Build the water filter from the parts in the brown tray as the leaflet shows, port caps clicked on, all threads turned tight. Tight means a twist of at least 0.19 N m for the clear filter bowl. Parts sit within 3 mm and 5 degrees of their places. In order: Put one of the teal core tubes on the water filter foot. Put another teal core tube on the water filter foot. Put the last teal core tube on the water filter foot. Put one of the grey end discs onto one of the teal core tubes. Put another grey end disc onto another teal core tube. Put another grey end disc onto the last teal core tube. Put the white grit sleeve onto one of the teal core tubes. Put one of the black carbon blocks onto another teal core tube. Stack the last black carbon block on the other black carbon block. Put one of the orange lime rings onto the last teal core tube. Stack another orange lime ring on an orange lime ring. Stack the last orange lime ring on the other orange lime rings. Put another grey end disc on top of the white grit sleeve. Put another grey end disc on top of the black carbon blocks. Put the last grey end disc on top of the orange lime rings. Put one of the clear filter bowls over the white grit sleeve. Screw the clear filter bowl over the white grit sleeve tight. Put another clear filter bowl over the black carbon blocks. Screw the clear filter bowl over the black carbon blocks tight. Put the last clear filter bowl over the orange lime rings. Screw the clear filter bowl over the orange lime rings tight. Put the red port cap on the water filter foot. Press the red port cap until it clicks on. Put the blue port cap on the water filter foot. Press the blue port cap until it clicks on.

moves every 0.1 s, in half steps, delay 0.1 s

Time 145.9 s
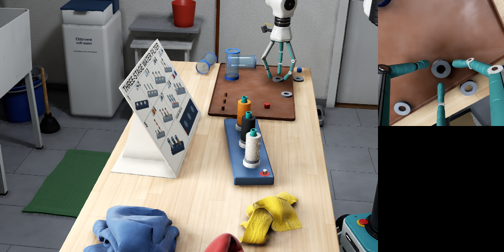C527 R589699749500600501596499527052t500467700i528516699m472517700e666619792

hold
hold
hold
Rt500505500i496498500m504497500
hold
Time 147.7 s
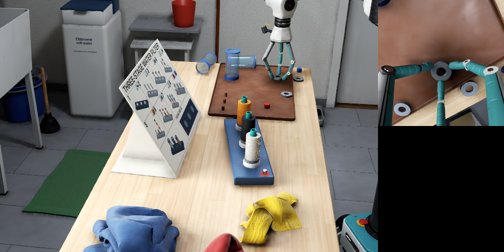C527 R589698748500600500596500527037t500476699i522513699m478513699e666619792

R477436401
R470446374
R467454357
R468462351
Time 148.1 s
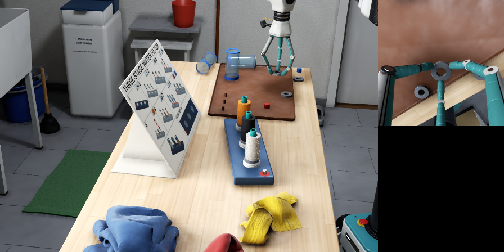C527 R585689734500600501596500527037t500476699i522513699m478513699e655618791

R468464346
R468466346e351484442
R468466346e352482429
R466466345e355478417
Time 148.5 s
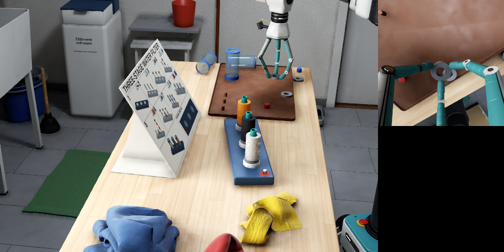C527 R579683711500600501596499527037t500476699i522513699m478513699e631617785

R467466348e361476405
R467466348e371476398
R467466348e381476392
R468466346e388480384
